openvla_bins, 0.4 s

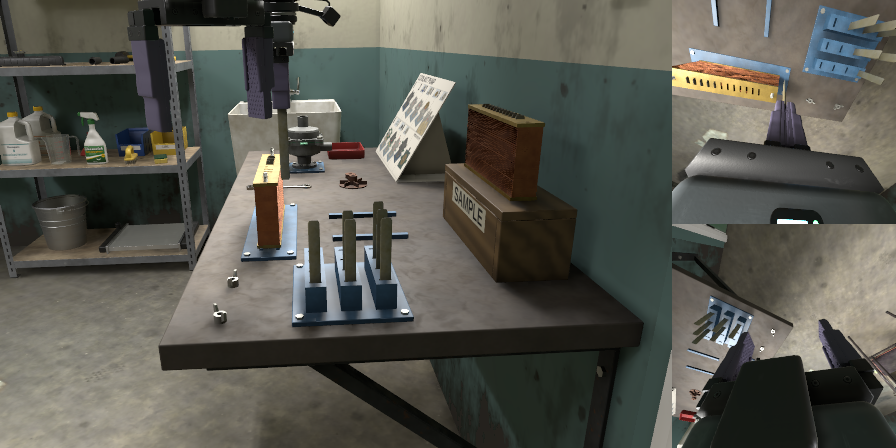R -113 -104 488, 2 94 33, -73 24 -64, 94. L -91 -205 889, 2 94 33, 6 33 -94, 2. Base. Camera 374, -2 -95 -33

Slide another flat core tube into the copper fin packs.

128 128 128 128 128 128 255 105 98 192 128 128 128 11 128 128 128
